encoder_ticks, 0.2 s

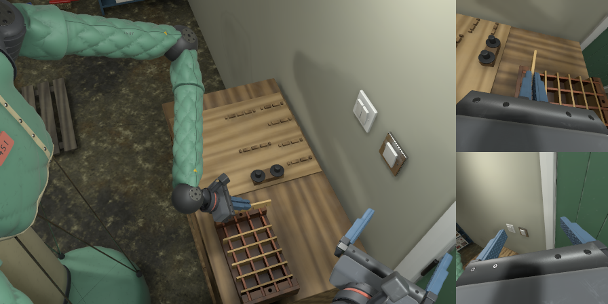R joints 44 32 -3 104 -100 66 -25, 879 -308 691, 65 75 -12, 76 -65 7, 110. L joints 58 32 -101 115 -1 -94 -73, 679 57 132, 80 19 -57, 23 -97 0, 4. Torso joints 890. Camera 611 -566 1285, 1 58 -81, 100 -2 0
2554,2417,2010,3230,914,2795,1766,110,2706,2417,901,3359,2034,982,1219,4,890

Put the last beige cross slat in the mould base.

2554,2417,2009,3232,913,2795,1767,110,2682,2383,904,3329,2023,944,1243,0,891
